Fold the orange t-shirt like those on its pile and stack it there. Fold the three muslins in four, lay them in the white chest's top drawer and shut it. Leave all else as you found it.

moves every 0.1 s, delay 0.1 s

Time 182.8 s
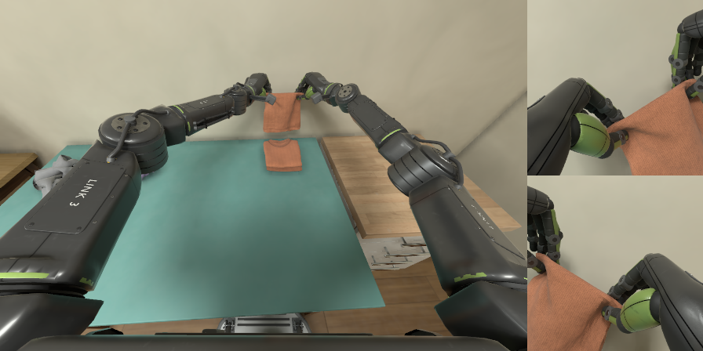C548 R533574429458569559477429567004t516534625i520553626m503552627r488547622l473549609e578565311 L504574427536569563484571431002t517465624i522448626m504449626r487453622l472451609e441551316 E500548

hold
hold
hold
hold
hold
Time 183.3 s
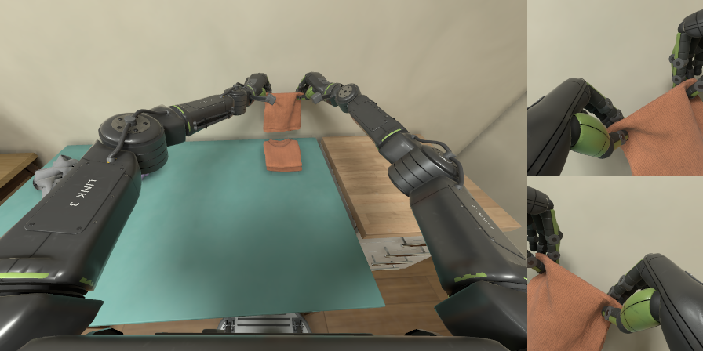C548 R534574429458569559477429567004t516534625i520553626m503552627r488547622l473549609e578565311 L504574427536569563484571431002t517465624i522448626m504449626r487453622l472451609e441551316 E500548

hold
hold
hold
hold
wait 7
R500503497 L499504497
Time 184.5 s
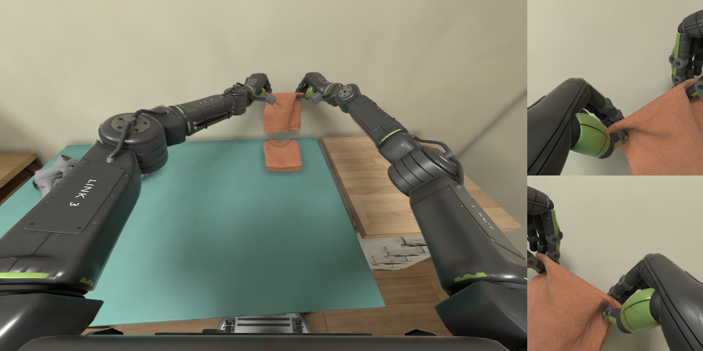C548 R534574429458569559477429567004t516534625i520553626m503552627r488547622l473549609e578565311 L504574427536569563484571431002t517465624i522448626m504449626r487453622l472451609e441551316 E500548

R500509498500499499500 L499510497
R500515498 L499515498
R500516498 L499517499
R500516497 L499517498
R500513497 L500514497
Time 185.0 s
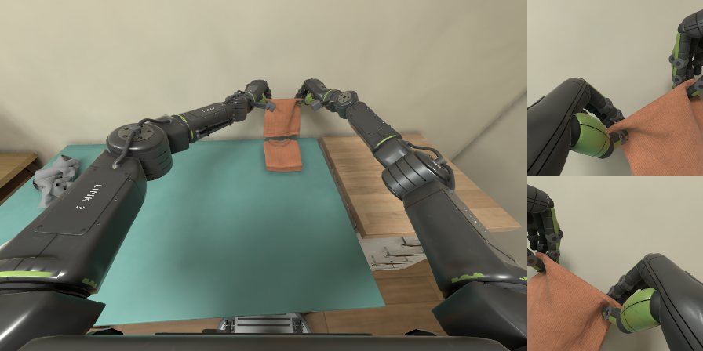C548 R534581429458570558476430567004t516534625i520553626m503552627r488547622l473549609e576569311 L504581427536569563484571431002t517465624i522448626m504449626r487453622l472451609e442557316 E500548

R500510496 L499510497
R500507494 L499508495
R501505488501500500500e513506494 L499507488501499500500e490507500
R501503482502500500500e524506490 L500505482502499500500
R501503480502500501500e524506489 L500503480502500500500
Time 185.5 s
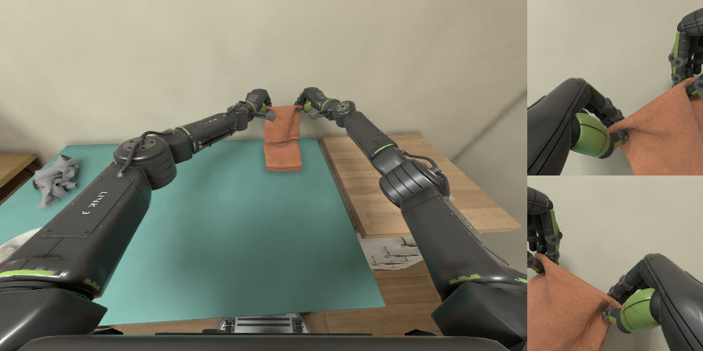C548 R534587428458569558476429567004t516534625i520553626m503552627r488547622l473549609e578573309 L504587426536569563484571431002t517465624i522448626m504449626r487453622l472451609e440562315 E500548

R500503480502500501500 L500503481502501499500
R500503481 L499503482
R500503482502499501500 L499503483502500500500
R500503482 L500504484502500500500
R500505482501500500500 L500506484502500499500
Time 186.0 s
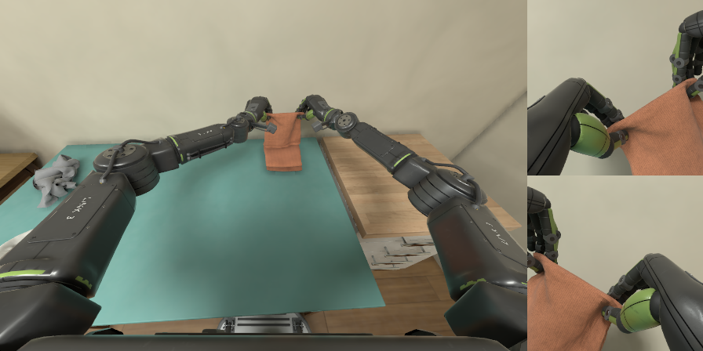C548 R535589419457567561477427564004t516534625i520553626m503552627r488547622l473549609e591575304 L505589416536567565485573434002t517465624i522448626m504449626r487453622l472451609e430566314 E500548

R500504483502500500500 L500506484
R499507484 L499507484501500500500
R499508485501500501500 L500509485502500500500e494508496
R499509485501500501500 L499510486
R500510485501500500500 L500511487501500499500
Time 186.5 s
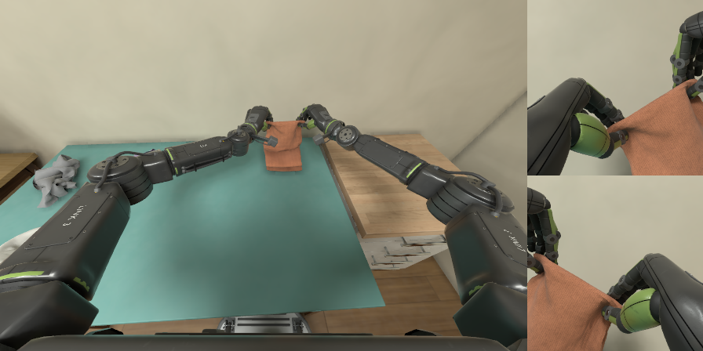C548 R535594410456564563478425562004t516534625i520553626m503552627r488547622l473549609e599575299 L505594408536564568486576436002t517465624i522448626m504449626r487453622l472451609e425572311 E500548

R500510486502500500500 L500511487
R500510487 L500511487501501500500
R499511487501500500500 L499511488502501500500
R499511488501500501500e500521490 L499512489502500499500
R500511489501500501500 L500512489
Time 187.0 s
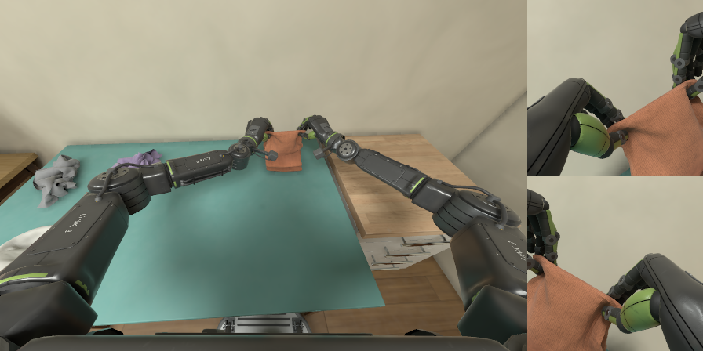C548 R536601403456563564478423560004t516534625i520553626m503552627r488547622l473549609e602580294 L505601401537562569486577438002t517465624i522448626m504449626r487453622l472451609e422578309 E500548

R499512489502500500500 L500513489501500500500
R499511489 L500513490502500500500
R499510491 L499510492e501507497
R499506494 L500506494
L499502497
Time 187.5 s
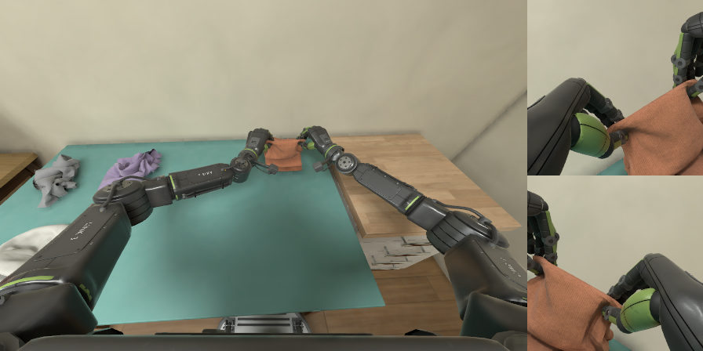C548 R536608399456561566479422558004t516534625i520553626m503552627r488547622l473549609e602590288 L506608397537560571486579440002t517465624i522448626m504449626r487453622l472451609e421584306 E500548

hold
R499498498 L499499499
hold
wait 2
R499498499
hold
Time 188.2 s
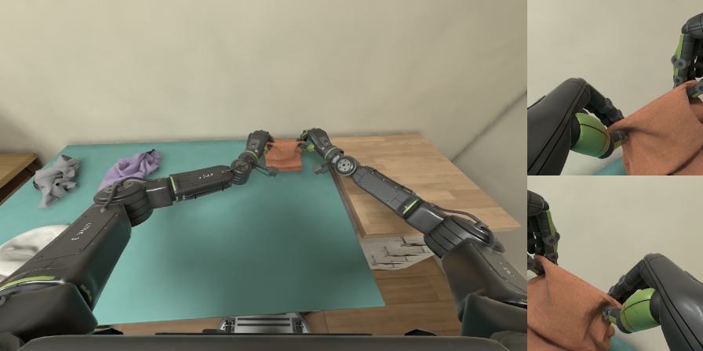C548 R536609398456561566479422558004t516534625i520553626m503552627r488547622l473549609e601592288 L506609396537560571486579440002t517465624i522448626m504449626r487453622l472451609e421585306 E500548

L499498500
hold
hold
hold
R499500496501500501500e495512495 L499501497
R499502494 L499504494
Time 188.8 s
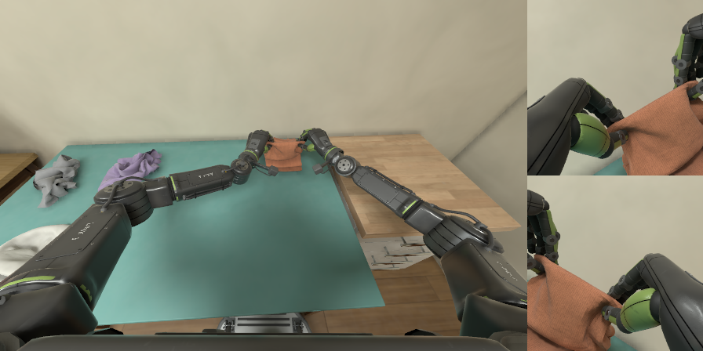C548 R536609398456561566479422559004t516534625i520553626m503552627r488547622l473549609e601592288 L506609396537560571486579440002t517465624i522448626m504449626r487453622l472451609e422585306 E500548

R499506492 L499506492501500500500
R499506491501500500500 L500507491
R499508490e503501496 L500508491501500499500
R499508490501500501500e503501496 L499509491
R498509491501500501500e502500497 L499509492
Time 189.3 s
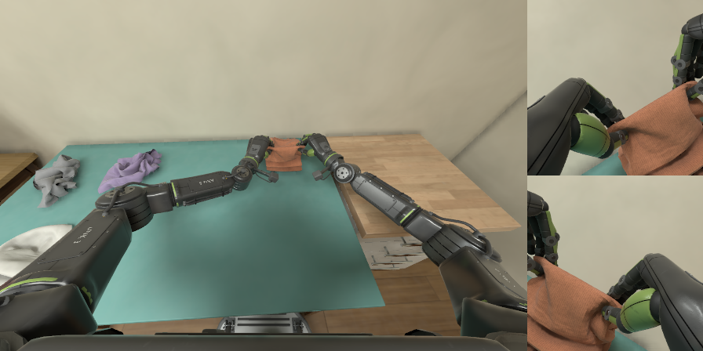C548 R536613395455560566480421557004t516534625i520553626m503552627r488547622l473549609e601596284 L506613393537559571487579441002t517465624i522448626m504449626r487453622l472451609e421588304 E500548

R498509492e502500498 L499510492501500500500
R500509493501500500500e502500499 L500510493
R500509492e501500499 L500510493
R500509493501500500500e500500499 L500509493501500500500
R499510493e500501499 L499510493
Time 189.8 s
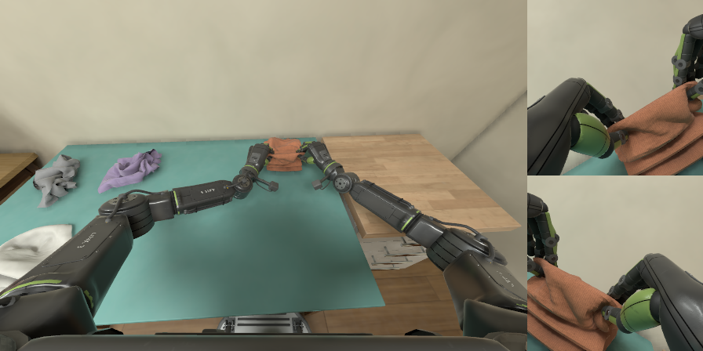C548 R536619391454558567480420556004t516534625i520553626m503552627r488547622l473549609e603597282 L506619389538559572487580441002t517465624i522448626m504449626r487453622l472451609e421592302 E500548

R499511494e499502500 L499512494
R499510494501500501500e499502500 L499510495501500500500
R499508495e499501500 L500507496
R499505497e498501501 L500506496
R499502498e499500501
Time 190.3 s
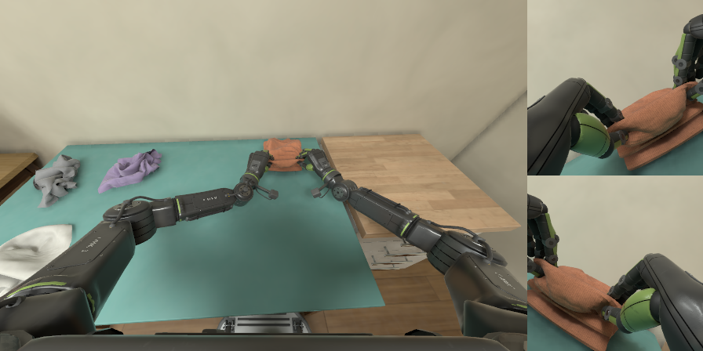C548 R536624389454557568481419555004t516534625i520553626m503552627r488547622l473549609e603598281 L506625387537558573487581443002t517465624i522448626m504448626r487453622l472451609e422596300 E500548

Re499500501
hold
hold
hold
hold
R499492504499500499500 L499492503
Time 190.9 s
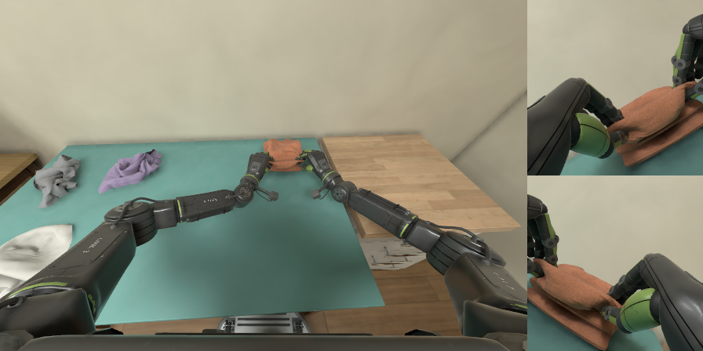C548 R536626388454557568481419555004t516534625i520553626m503552627r488547622l473549609e602598282 L507626387537558573487581443002t517465624i522447626m504448626r487453622l472451609e422596300 E500548

R498485508 L498485508499500500500
R498477512498500499500 L498477513498500500500
R498472515497500498500 L498472515497501500500
R498469516497500498500 L498469515497500500500e498477512
R497470513498499499500e478519503 L497471513498500501500e499477512
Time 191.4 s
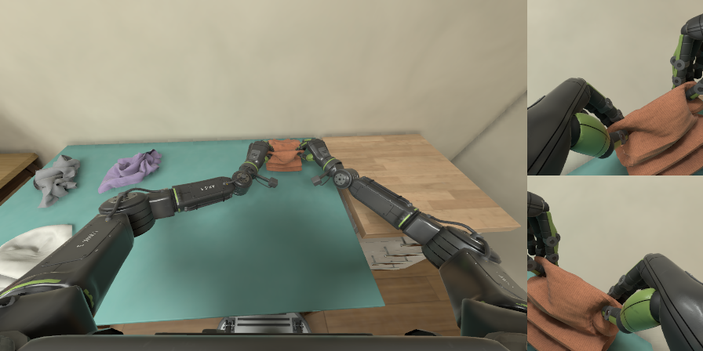C548 R536617394455560566479421558004t516534625i520553626m503552627r488547622l473549609e601597284 L506617392538560571487579440002t517465624i522448626m504448626r487453622l472451609e421591303 E500548

R499472513498500499500e477515506 L497470513498500501500e500477511
R499470514497501499500 L497470515497500500500e501476511
R499468516497501499500 L498468517497500500500
R498467517497501499500 L497467517497500501500
R497467516497500499500 L497467516497500501500
